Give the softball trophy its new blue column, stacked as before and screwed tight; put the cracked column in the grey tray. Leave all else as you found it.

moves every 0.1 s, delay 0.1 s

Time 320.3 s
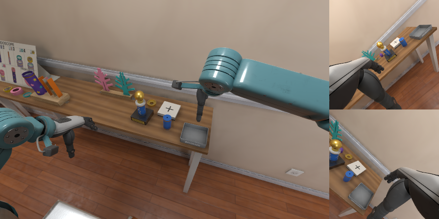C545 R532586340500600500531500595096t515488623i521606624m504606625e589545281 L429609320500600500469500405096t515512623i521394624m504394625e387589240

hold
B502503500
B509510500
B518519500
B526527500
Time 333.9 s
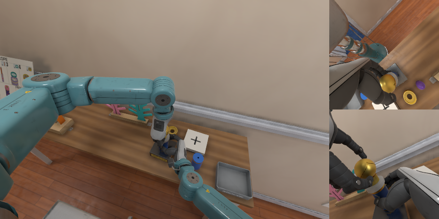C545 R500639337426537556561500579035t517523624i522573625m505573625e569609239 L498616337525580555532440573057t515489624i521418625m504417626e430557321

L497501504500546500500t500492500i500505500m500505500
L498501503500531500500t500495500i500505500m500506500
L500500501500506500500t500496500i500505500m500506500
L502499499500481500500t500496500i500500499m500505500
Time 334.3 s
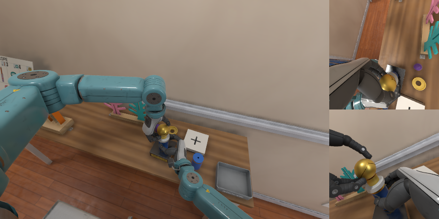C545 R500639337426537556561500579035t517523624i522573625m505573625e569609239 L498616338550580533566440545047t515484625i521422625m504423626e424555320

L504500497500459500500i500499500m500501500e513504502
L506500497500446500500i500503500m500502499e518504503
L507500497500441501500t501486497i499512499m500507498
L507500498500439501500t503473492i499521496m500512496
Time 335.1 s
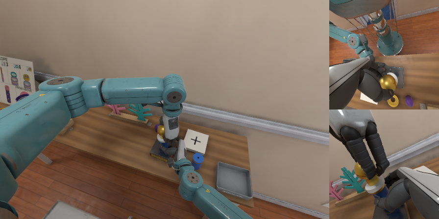C545 R500639337426537556561500579035t517523624i522573625m505573625e569609240 L500616337469580552460440569039t515478624i521425625m504425625e437560321

L504500506501440500500t501489498i499509499m500507499e509502500
L503500507500439499500t501492499i499507499m500506499e505501500
L501499507500439499500t501493499i499506499
L499500507500440500500m500505499
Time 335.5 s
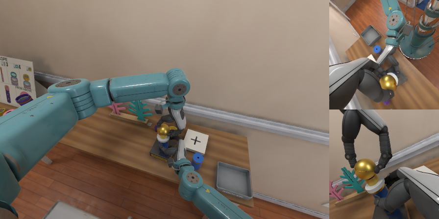C545 R500639337426537556561500579035t517523624i522573625m505573625e569609239 L500616338441580509421440513040t515480624i521425625m504425626e442561321

L498500507500440500500t501491499m500506499
L497500506501440500500t502489498i500508499
L495500505501439500500t502488498m500507499
L494499504500439500500e484504497
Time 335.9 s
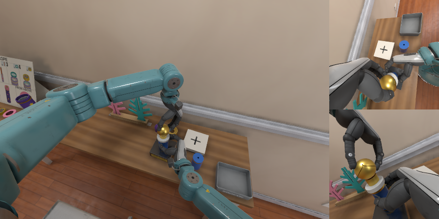C545 R500639337426537556561500579035t517523624i522573625m505573625e569609239 L500616339455580460440440447040t514480624i521425625m504425626e440564320

L493500503499440500500m500507498e482504497
L493500501500440500500t502489498
L493500499500440500500t502490498m500506498
L493500498500439500500t502491499i499507499
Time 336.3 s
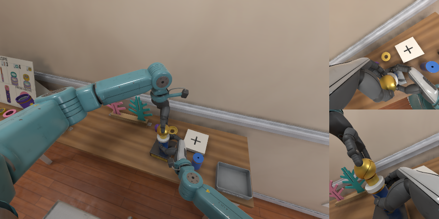C545 R500639337426537556561500579035t517523624i523573625m505573625e569609239 L499616339503580440503440420040t514480624i521425626m504425626e433567318

L494500496500439500500
L495499495499440500500t502489498i499508499m500507499e487511492
L496499493499440500500t502488498e491511492
L498500493500442500500t502491499i500507499m500505499e496513492
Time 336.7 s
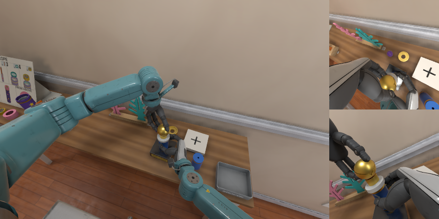C545 R500639337426537556561500579035t517523624i523573625m505573625e569609239 L498616339548580464564440452040t515480624i521425626m504425626e426572315

L499500494500452500500t500497500i500502500m500502500
Rt502535487i497473491 L500500495499465500500t500501500i500499500m500499500
L502500497499481500500t500501500
Lt500502500i500498500m500498500
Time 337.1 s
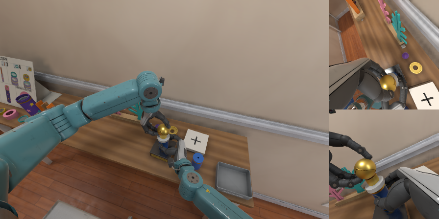C545 R500639337426537556561500579035t517523624i521573625m505573625e569609240 L498616338560580499580440499043t514481625i521423626m504424626e425577312

L501500499500499500500t500503500i500498500m500498500
Lt500506500i500495500m500495499
Lt501507500i500494500m501494499
Lt501505500i500496500m501496499
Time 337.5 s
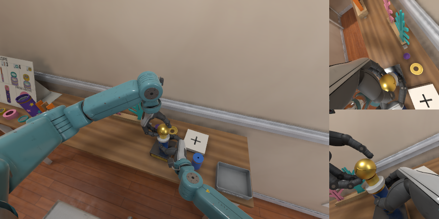C545 R500638337426537557561500579035t516523624i520573625m505573625e569609240 L498616338560580501580440501051t514485625i521419626m504419626e425577312

L500500501500501500500i500499500m500499500
L500500502500510500500i500501500
L501500503500523500500
L501500505500539500500
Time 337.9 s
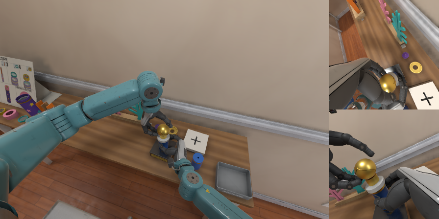C545 R500638337426537557561500579035t516523624i520573625m505573625e569609240 L498616338560580495579440493057t515489625i521417626m504417625e425577312

L502501507500552500500
L504501506500559500500
L506500505500561500500e510484510
Rt501535487i501474492 L506500504500561500500e513484510
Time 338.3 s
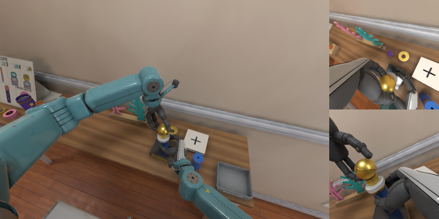C545 R500638337426537557561500579035t516523624i520573625m505573624e569609239 L499616339540580455553440440057t515489625i521417626m504417625e426572315

L507500502500561500500e516487509
L507500500500561499500e517490507
L507500499500561499500e518491506
L506500498500561500500e518491505
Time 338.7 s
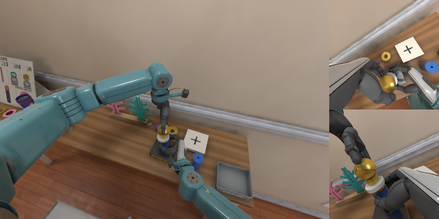C545 R500639337426537557561500579035t517523624i522573625m505573625e569609239 L500616339490580440487439421057t515489625i521417626m504417625e433566318

L506500496500561500500
L505500495500561499500
L503500494500560499500
L501500493500560500500
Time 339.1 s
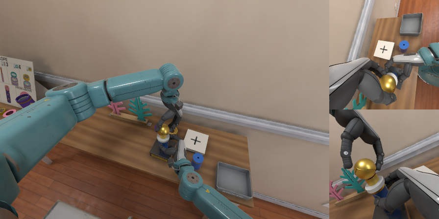C545 R500639337426537556561500579035t517523624i522573625m505573625e569609239 L500616338448580470430440461057t515489625i521417626m504417625e440563320

L500500493500561500500
L499500494500561500500e499493502
L497500494500561500500e495492502
L496500495500561500500
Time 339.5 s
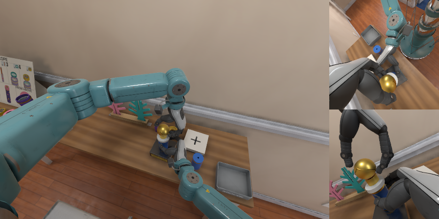C545 R500639337426537556561500579035t517523624i522573625m505573625e569609239 L500616338444580522426440529057t515489625i521417626m504417625e442562321

L495501496500560500500
L494500497500560500500
L493500498500561500500
L493500500499561500500
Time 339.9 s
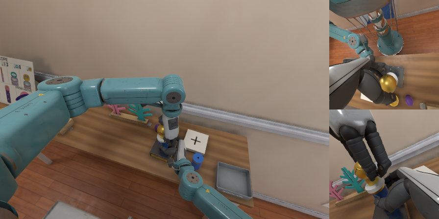C545 R500639337426537556561500579035t517523624i522573625m505573625e569609239 L499616337482580558476439576057t515489625i521417626m504417625e437560321

L493501502500560501500
L493500503500560501500e480490499
L494500504500560500500t500499500i500501500m500502500e481488499
L496500505500551500500t500495500i500507500m500505500
